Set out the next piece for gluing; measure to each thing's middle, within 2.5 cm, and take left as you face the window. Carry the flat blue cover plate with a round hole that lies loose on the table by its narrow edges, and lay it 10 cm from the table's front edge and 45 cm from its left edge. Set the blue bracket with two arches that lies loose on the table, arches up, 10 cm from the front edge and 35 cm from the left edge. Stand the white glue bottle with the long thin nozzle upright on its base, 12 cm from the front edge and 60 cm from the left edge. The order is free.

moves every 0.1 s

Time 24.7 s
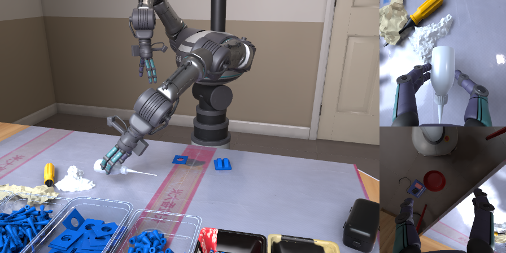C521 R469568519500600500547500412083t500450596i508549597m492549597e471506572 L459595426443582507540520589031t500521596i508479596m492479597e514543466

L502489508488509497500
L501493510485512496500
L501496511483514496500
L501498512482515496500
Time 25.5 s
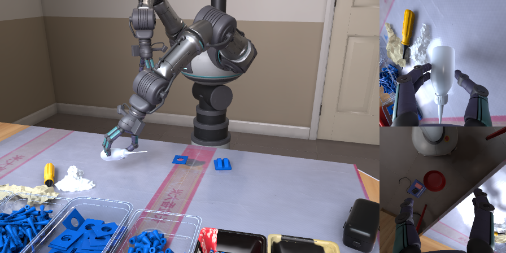C521 R469568519500600500547500412083t500450596i508549597m492549597e471506572 L459591435451586487572548550031t500521596i508479596m492479597e517525471

L501498512483515495500
L501498512482515496500
L501498512482515496500
L501498512482514496500
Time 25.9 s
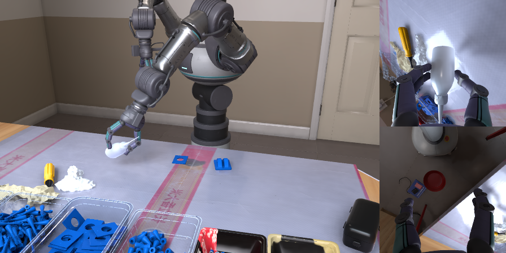C521 R469568519500600500547500412083t500450596i508549597m492549597e471506572 L460591439452584475583552519031t500521596i508479596m492479597e515519476

L500498512482514496500
L500498512482515496500
L501498512482515496500
L501498512482515496500
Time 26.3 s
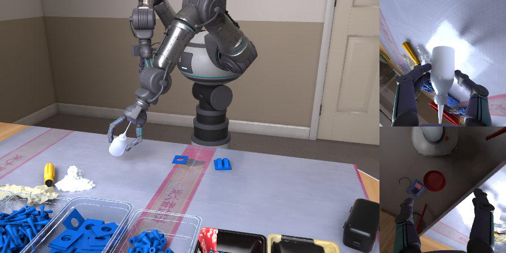C521 R469568519500600500547500412083t500450596i508549597m492549597e471506572 L460590444451579464587548487031t500521596i508479596m492479597e510515483

L501498512482515495500
L501498511483514495500
L501499511483514496500
L501499511482515496500
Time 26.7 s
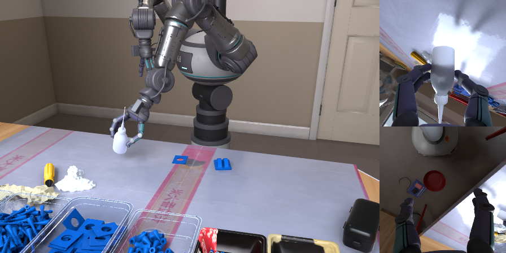C521 R469568519500600500547500412083t500450596i508549597m492549597e471506572 L460589449447572455583535457031t500521596i508479596m492479597e503513493

L501498512482515496500
L501498512482515496500e485504522
L501499511482515496500
L501500510483514496500
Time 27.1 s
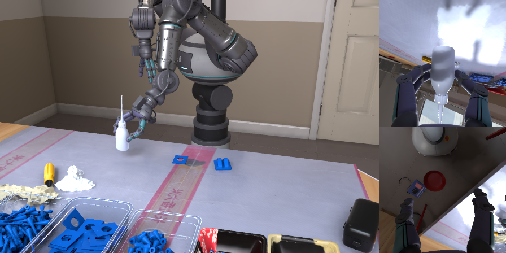C521 R469568519500600500547500412083t500450596i508549597m492549597e471506572 L461589454440562450572515433031t500521596i508479596m492479597e496514502

L500502510485512496500e488509514
L500508507489509498500e492510503
L501513504494505499500e492512498
L501514502497502499500e492512497
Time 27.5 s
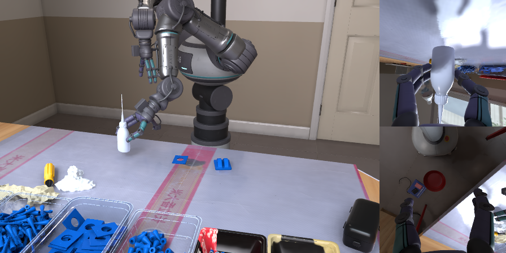C521 R469568519500600500547500412083t500450596i508549597m492549597e471507572 L461592457435556449563501422031t500521596i508479596m492479597e492519505

L500512501
L500508500
L500504500e501502494
L500502500
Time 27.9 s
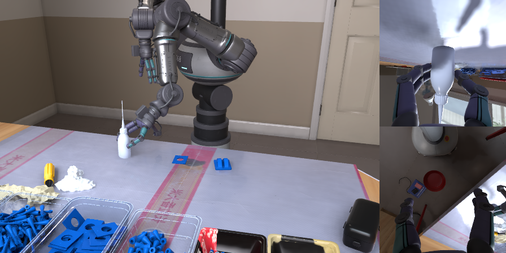C521 R469568519500600500547500412083t500450596i508549597m492549597e471506572 L461596457435556448562500422031t500521596i508479596m492479597e491522504

hold
hold
hold
L501499501t500497500i500502500m500502500
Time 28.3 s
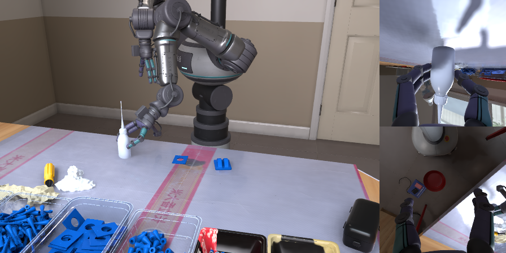C521 R469568519500600500547500412083t500450596i508549597m492549597e471506572 L461596457435556448562500422031t500521596i508479596m492479597e491522503

Lt500501500i500500501m500501500
Li500499500m500499500
Lt500501500m500499500
L501499501t500501500i500499500m500498500
L502498501t500501500i500498500
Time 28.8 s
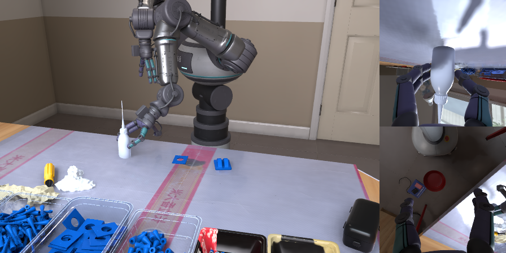C521 R469568519500600500547500412083t500450596i508549597m492549597e471506572 L461595457435556448562500422034t500523596i508478597m492477597e491521504

L505495503t500505500i500495500m500495500
L508491506t500508500i500491500m500492500
L514484511t500509500i500491500m500491500e513481503
L518476515e521473505
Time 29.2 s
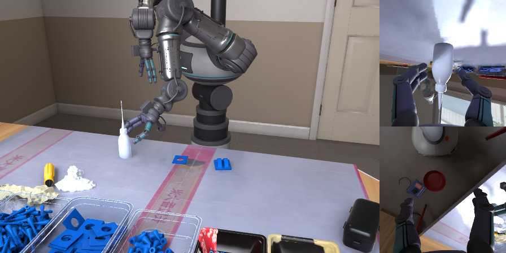C521 R469568519500600500547500412083t500450596i508549597m492549597e471506572 L465592460435556448562500422048t500530596i508471597m492471597e494517505

L520469516t500504500
L518467515
L514472511i500499500
L509481507
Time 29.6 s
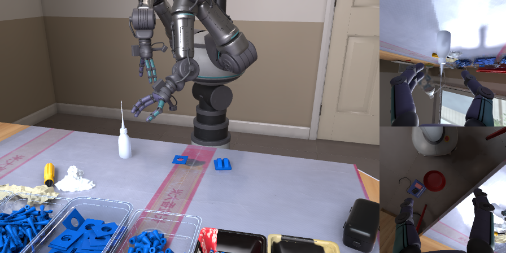C521 R469568520500600500547500412083t500450596i508549597m492549597e471506572 L472579466435556448562500422055t500533596i508468597m492467597e504505511

L504490503
hold
hold
hold
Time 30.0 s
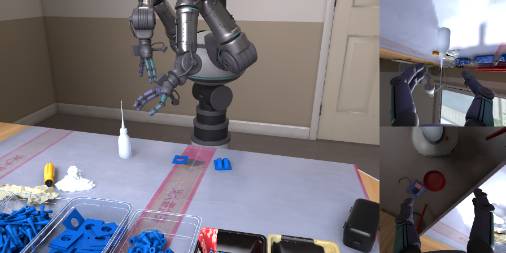C521 R469568519500600500547500412083t500450596i508549597m492549597e471506572 L473577467435556448562500422055t500533596i508468597m492467597e506503513

hold
hold
hold
hold
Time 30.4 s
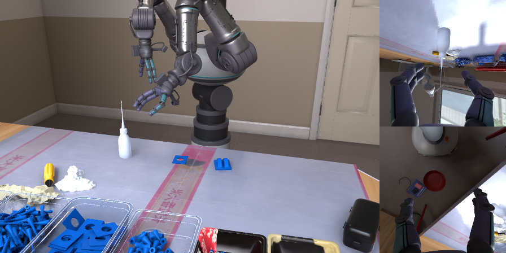C521 R469568519500600500547500412083t500450596i508549597m492549597e471506572 L473577467435556448562500422055t500533596i508468597m492467597e506503513

hold
hold
hold
hold
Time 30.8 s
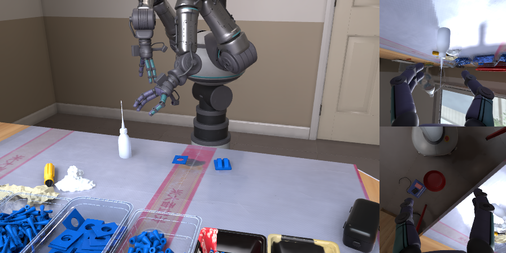C521 R469568519500600500547500412083t500450596i508549597m492549597e471506572 L473577467435556448562500422055t500533596i508468597m492467597e506503513

done
